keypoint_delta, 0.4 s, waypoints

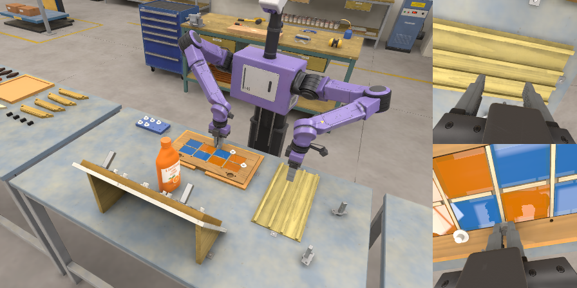R 43 830 1067, -1 100 -1, -89 0 46, 11. L 341 756 806, 0 100 0, 46 0 89, 67. Base. Camera 865, 2 61 79, 100 -4 0

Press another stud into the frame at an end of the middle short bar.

R499497499492500506512500496 L498501496501500501501501501 B500500500
